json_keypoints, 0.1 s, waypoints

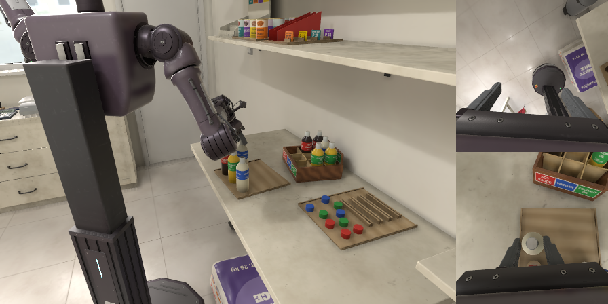R 444 -332 153, 35 -33 -88, -70 -71 -1, 40. L 432 299 506, 0 0 -100, 0 -100 0, 110. Base. Camera -700 -607 647, 87 26 -42, 27 -96 -4
{"right": {"points": [402.2, -291.7, 257.7, 465.2, -310.4, 152.9, 423.0, -353.3, 152.5]}, "left": {"points": [432.2, 299.3, 626.4, 432.0, 234.2, 506.4, 432.0, 364.2, 506.4]}, "base": [0.0, 0.0, 0.000]}

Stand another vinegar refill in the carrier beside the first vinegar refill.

{"right": {"points": [402.5, -291.0, 257.2, 451.2, -324.7, 152.3, 437.1, -339.0, 152.3]}, "left": {"points": [432.0, 298.8, 626.6, 431.9, 233.8, 506.6, 432.0, 363.8, 506.5]}, "base": [-0.3, 0.3, 0.001]}
